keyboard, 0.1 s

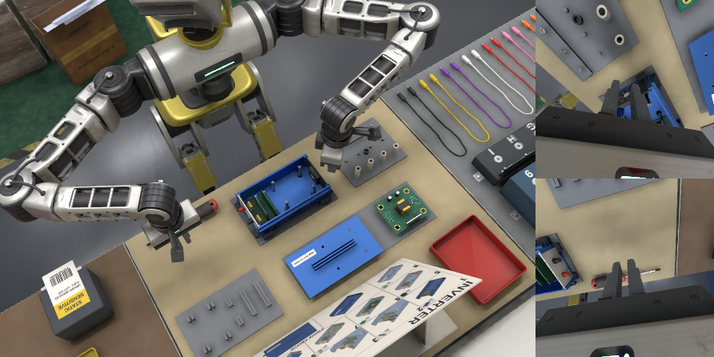R -263 1036 389, 0 100 0, -85 0 -53, 11. L 88 1073 594, -1 100 -1, -26 -1 -96, 19. Base. Camera 1155, -6 89 46, 100 7 0

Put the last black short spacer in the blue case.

L> d11 w8 q4
